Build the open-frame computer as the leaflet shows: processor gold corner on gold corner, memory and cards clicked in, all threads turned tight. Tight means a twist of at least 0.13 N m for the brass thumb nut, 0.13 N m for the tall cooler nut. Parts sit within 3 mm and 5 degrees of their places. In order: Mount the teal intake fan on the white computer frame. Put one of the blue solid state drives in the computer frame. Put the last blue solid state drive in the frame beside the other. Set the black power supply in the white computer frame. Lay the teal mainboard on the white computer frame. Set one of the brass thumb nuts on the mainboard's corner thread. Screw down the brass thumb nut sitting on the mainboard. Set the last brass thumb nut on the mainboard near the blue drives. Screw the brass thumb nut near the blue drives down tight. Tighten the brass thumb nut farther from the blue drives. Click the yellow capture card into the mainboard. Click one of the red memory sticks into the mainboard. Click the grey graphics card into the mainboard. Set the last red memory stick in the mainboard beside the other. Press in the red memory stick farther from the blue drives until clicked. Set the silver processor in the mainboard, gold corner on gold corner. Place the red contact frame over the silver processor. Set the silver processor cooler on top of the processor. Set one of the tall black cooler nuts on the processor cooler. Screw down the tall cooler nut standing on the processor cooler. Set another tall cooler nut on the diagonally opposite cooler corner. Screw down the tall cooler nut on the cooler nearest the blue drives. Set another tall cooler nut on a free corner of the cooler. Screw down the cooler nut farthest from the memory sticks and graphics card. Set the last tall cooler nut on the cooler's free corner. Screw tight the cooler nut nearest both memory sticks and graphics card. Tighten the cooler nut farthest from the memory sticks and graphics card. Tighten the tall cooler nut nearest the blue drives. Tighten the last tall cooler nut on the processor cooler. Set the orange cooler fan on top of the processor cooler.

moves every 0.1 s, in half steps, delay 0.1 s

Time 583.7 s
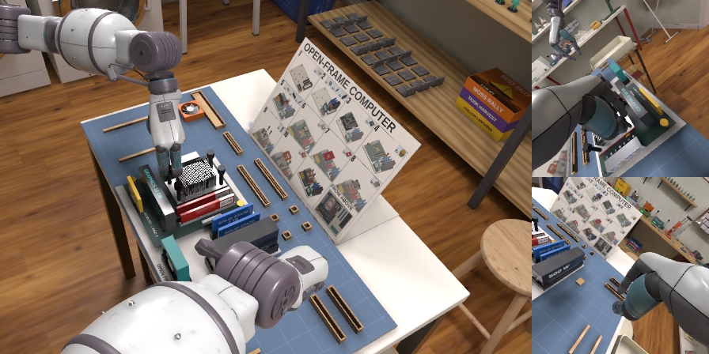C548 R524686346500600500573500568008t521538653i523579655m508555593e435598245 L458706438501600501467500595006t523455653i533427654m509429654e355671510

hold
hold
hold
hold
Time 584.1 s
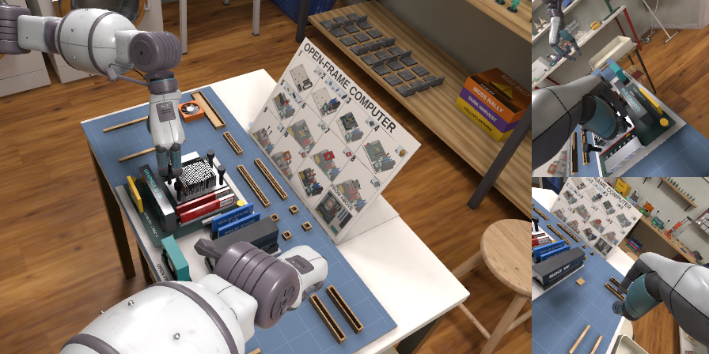C548 R524686346500600500573500569008t521538653i523579655m508555593e435598245 L458706438501600501465500593006t522455653i534428654m509429654e354671510

L500498500500508500500t499482494i498508497
L499498498502518499500
L499498498502522499500
L499498498500518500500
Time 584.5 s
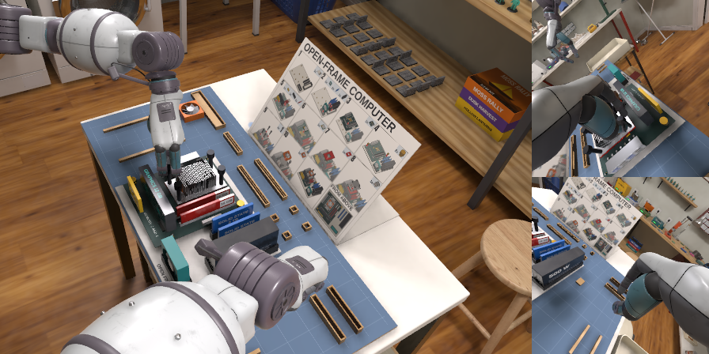C548 R524686346500600500573500569008t521538653i523579655m508555593e435598245 L458706438501600501470499595006t523455653i534428654m509429654e355671510

L500498500501512502500i498509497
Lt499479492i498510496m500510495
L499498498500500500500t499476491i498512496m499512495
Lt499474489i497513495m499513494
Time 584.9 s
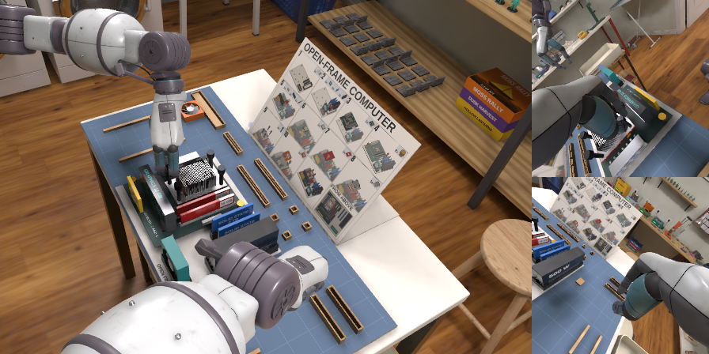C548 R524686346500600500573500569008t521538653i523579655m508555593e435598245 L458706438501600501479499598006t523455653i534428654m509429654e357670509

hold
L500498500500502500500t499476491i498511496m500512494
L500498500500510500500t498482494i499509497m500509496
L500498500501518502500
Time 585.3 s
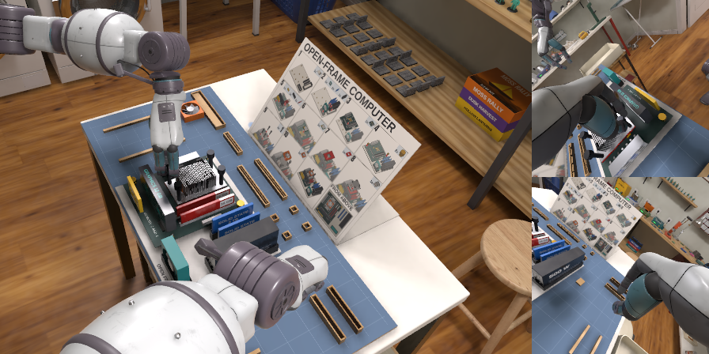C548 R524686346500600500573500569008t521538653i523579655m508555593e435598245 L458706438501600501480499598005t523454653i534428654m508429655e358670509

L500498500501520502500t498479492i497510496m500510495
L500498500500518500500t498476490i497511496m500512494
Lt499474489i497512495m499513493
Lt498474489
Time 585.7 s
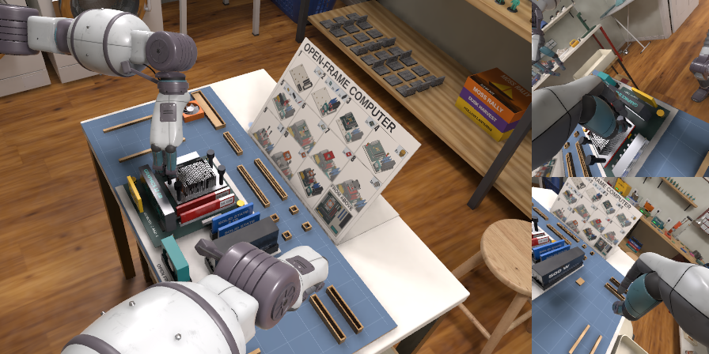C548 R524686346500600500573500568008t521538653i523579655m508555593e435598245 L458706438501600501493500600005t523454653i534428654m509429655e361670507

Li497513495
Lt498477491i498511496m500512494
Lt497483494i498508497m501509496
hold
L499498498t497480492i498510496m500510495
L499496498t497477491i498512496m499512494
L499496498501502502500t498474489i497513495m499513493
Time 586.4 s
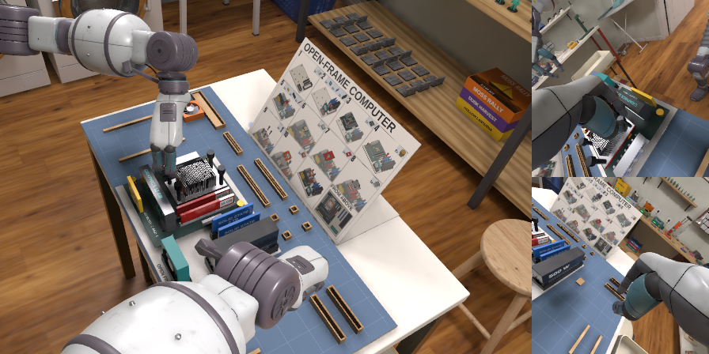C548 R524686346500600500573500569008t521538653i523579655m508555593e435598245 L458706438501600501493499600006t522455653i534428654m509429655e361670507

hold
Li497511496
hold
L499496498500504500500
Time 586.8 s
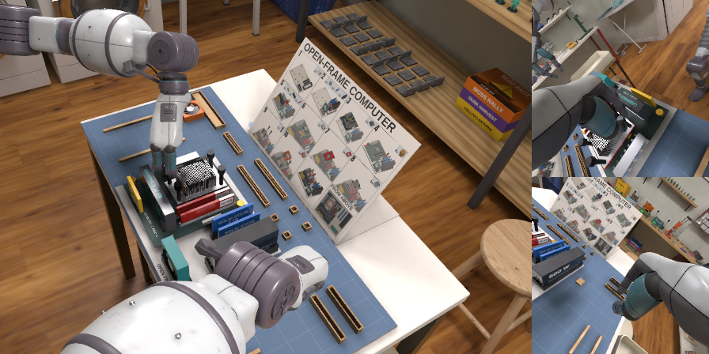C548 R524686346500600500573500569008t521538653i523579655m508555593e435598245 L458706438501600501494499600005t522454653i534429654m508429655e361669507

L501496498500514500500
L501496498500520500500
L501496498500520500500
L499496498502516499500
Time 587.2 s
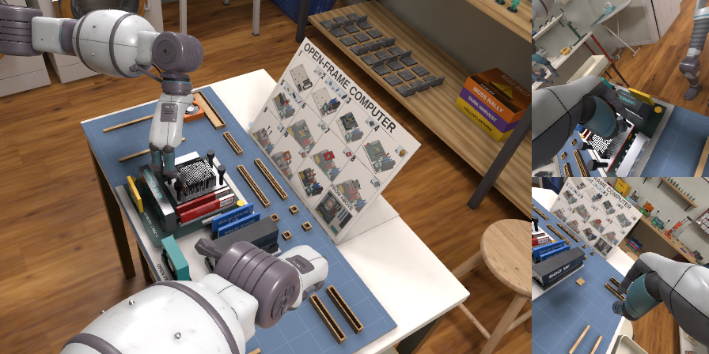C548 R524686346500600500573500569008t521538653i523579655m508555593e435598245 L458706438501600500505500600005t523454653i534428654m508429655e364669505

Lt497475489i497512495
hold
hold
L501496498500510500500
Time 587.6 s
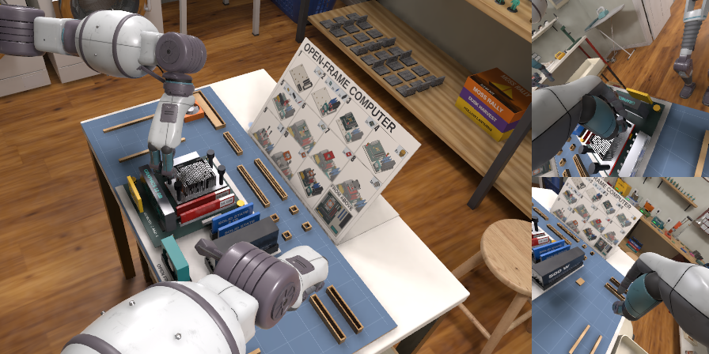C548 R524686346500600500573500569008t521538653i523579655m508555593e435598245 L458706438501600501508499600005t523454653i533428654m508430654e365668505

L501496498500518500500
L501496498501520502500e521486492
L501496498501518502500t496475490
L499496498500512500500
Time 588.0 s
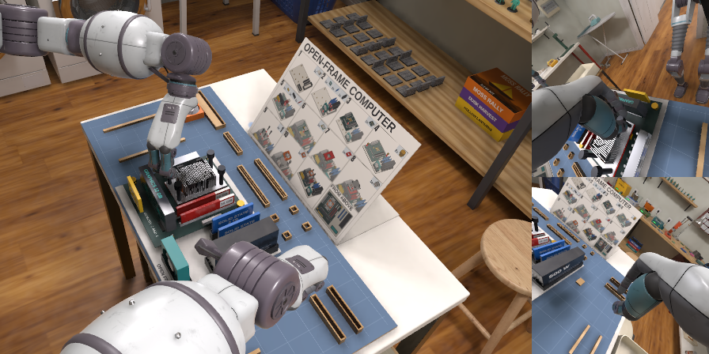C548 R524686346500600500573500569008t521538653i523579655m508555593e435598245 L459706438501600500521500598005t523454653i533428654m508430654e368667504

hold
hold
L501496498502510501500
L501496498502518501500t495475489m500512494
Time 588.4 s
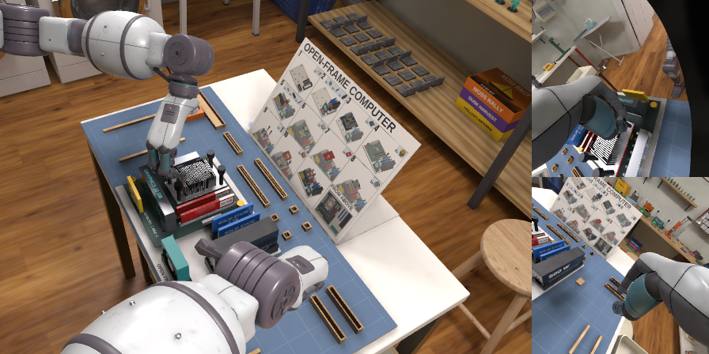C548 R524686346500600500573500569008t521538653i523579655m508555593e435598245 L459706438501600500525499597005t523454653i533428654m508430654e369666503

L501496498500520500500
L499496498500518500500
L499496498500512500500
hold
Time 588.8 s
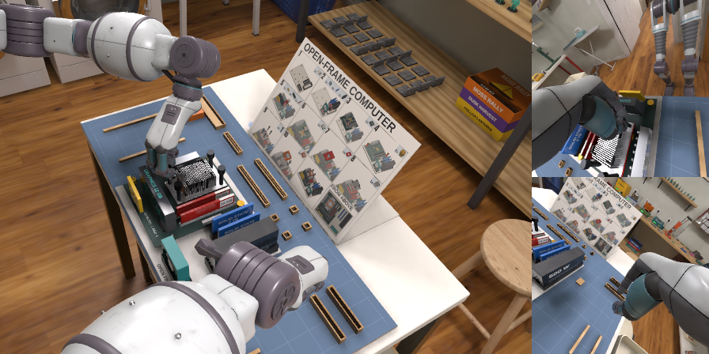C548 R524686346500600500573500569008t521538653i523579655m508555593e435598245 L459706438501600500536500593005t523454653i533428654m508430654e372665501

hold
L499496498502510499500
L501496498502518499500t494475490
L501496498501520502500
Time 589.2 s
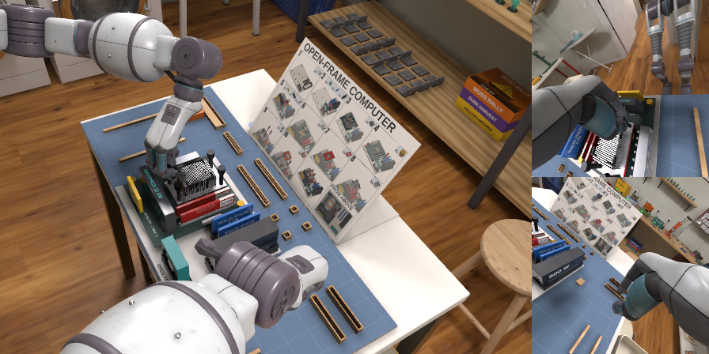C548 R524686346500600500573500569008t521538653i523579655m508555593e435598245 L459706438501600500542499591005t523454653i533428654m508430654e373665500

L501496498501518502500
L499496498500512500500
L499496498
Lt493475489
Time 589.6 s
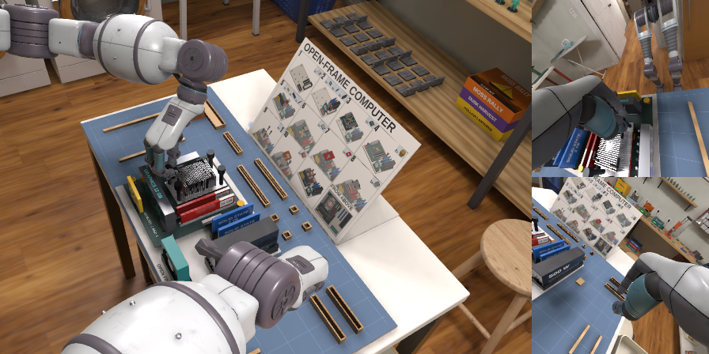C548 R524686346500600500573500569008t521538653i523579655m508555593e435598245 L459706438501600500549500587005t523454653i533428654m508430654e375664499

hold
L499496498502502499500
L499496498502510499500
L499496498500516500500
hold
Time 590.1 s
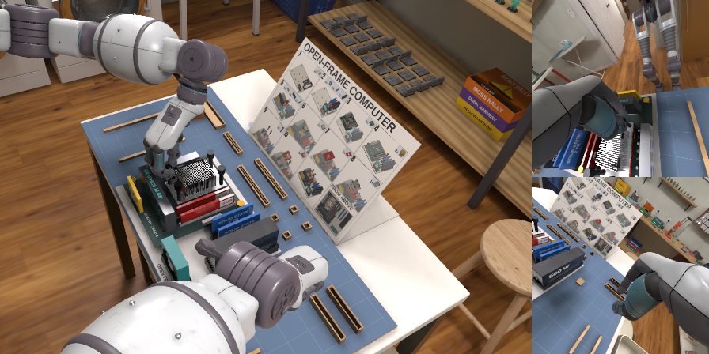C548 R524686346500600500573500568008t521538653i523579655m508555593e435598245 L459706438501600500553499585005t522454653i533428654m508430654e377664498

hold
L499496498
Lt506482494m500509495
Lt508491498i498510497m500506497
